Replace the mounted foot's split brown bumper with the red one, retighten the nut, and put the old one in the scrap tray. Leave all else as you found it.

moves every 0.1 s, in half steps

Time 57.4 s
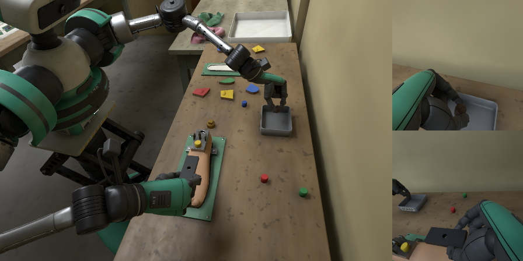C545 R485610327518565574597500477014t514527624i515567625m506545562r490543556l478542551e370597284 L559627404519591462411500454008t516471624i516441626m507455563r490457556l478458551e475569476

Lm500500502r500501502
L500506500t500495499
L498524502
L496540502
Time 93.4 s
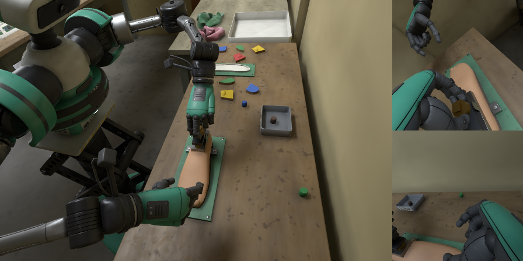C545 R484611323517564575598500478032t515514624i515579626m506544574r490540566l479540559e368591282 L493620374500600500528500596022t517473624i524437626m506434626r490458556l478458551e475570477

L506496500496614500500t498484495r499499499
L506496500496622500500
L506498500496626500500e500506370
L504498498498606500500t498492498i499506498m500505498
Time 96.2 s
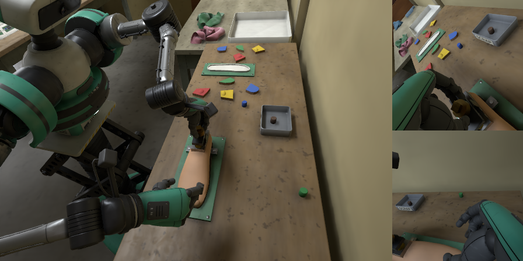C545 R484611322517564575598500478032t515514624i515579626m506544574r490540566l479540559e368591282 L494619374501600500457500410026t515475624i524435626m507433626r490460566l479461559e470559433

Lt500496500i499500499m499500500
hold
L498500500498512502500i499504500m500503499e507508510
L498500500498554500500t500491498i499508499m500508498r500500497l500500498e509480533
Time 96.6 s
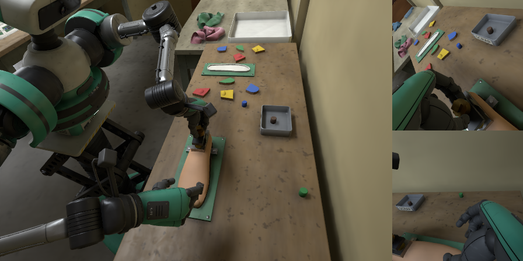C545 R484611322517564575598500478032t515514624i515579626m506544574r490540566l479540559e368591282 L494619374500600499451499413025t516473624i524434626m506433626r490460566l479461559e470560433

L500500502498596498500t500486496i499512497m500511496l501500497e509452562
L498500502498620498500t500485496r500500497
L498498502498624498500t500483495i499510497m500510497r500500497l501499498
L500498502498624498500m500509497r500500497l501500498
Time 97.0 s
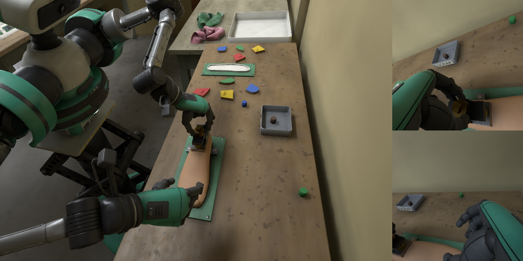C545 R484611322517564575598500478032t515514624i515579626m506544574r490540566l479540559e368591282 L494619374500600499403500477022t516473624i525437625m507435625r490460562l479460556e472552449

L500498502498626498500r500500497l500500498e508502614
L500498502498626498500e501508614
L502498502498622498500r500499497l500500498
L502498502496612498500e494524585
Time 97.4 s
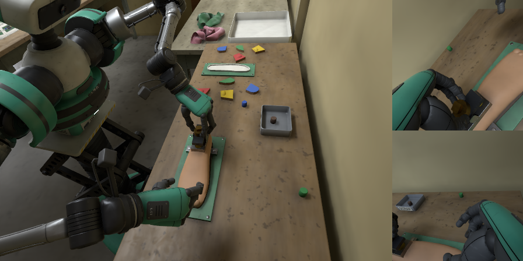C545 R484611323517564575598500478032t515514624i515579626m506544574r490540566l479540559e368591282 L493619374500600500420500560022t516473624i525437625m507435625r490459559l479460553e473554470

L502498502496602500500r500499498l500499498
L502498502496596500500
L502498502498594500500t499483495r500499498l500499499
L502496502496592500500e506542506
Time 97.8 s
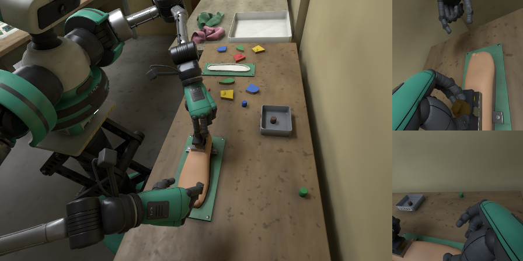C545 R484611323517564575598500478032t515514624i515579626m506544574r490540566l479540559e368591282 L493620374500600500475500597022t516473624i525437625m507435625r490458557l478459552e473561480

L502496500496592500500
L504496500496596500500r499499499l500499499e514550467
Re500508502 L504496500496602500500
L504494500496612500500
